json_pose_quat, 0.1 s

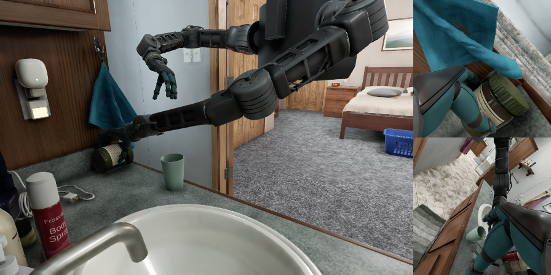R 445 -192 261, 19 19 -96, -38 92 10, 96, tips 15 -12 123, 21 106 124, 4 106 125, -13 107 122. L 647 -211 67, 40 -31 -87, -43 77 -47, 76, tips 15 -1 125, 20 -93 126, 4 -92 125, -13 -90 122. Base. Camera 671 688 371, -39 -87 -29, -91 42 -2
{"right": {"position": [0.445, -0.192, 0.261], "rotation": [0.114, -0.185, 0.973, 0.075], "gripper": 0.096, "thumb": [0.015, -0.012, 0.123], "index": [0.021, 0.106, 0.124], "middle": [0.004, 0.106, 0.125], "ring": [-0.013, 0.107, 0.122]}, "left": {"position": [0.647, -0.211, 0.067], "rotation": [0.153, -0.267, 0.928, -0.209], "gripper": 0.076, "thumb": [0.015, -0.001, 0.125], "index": [0.020, -0.093, 0.126], "middle": [0.004, -0.092, 0.125], "ring": [-0.013, -0.090, 0.122]}, "base": [0.000, 0.000, 0.000]}

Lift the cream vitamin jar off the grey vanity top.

{"left": {"position": [0.646, -0.196, 0.064], "rotation": [0.149, -0.269, 0.931, -0.194], "gripper": 0.061, "thumb": [0.016, -0.034, 0.122], "index": [0.020, -0.076, 0.126], "middle": [0.004, -0.081, 0.125], "ring": [-0.012, -0.084, 0.122]}}
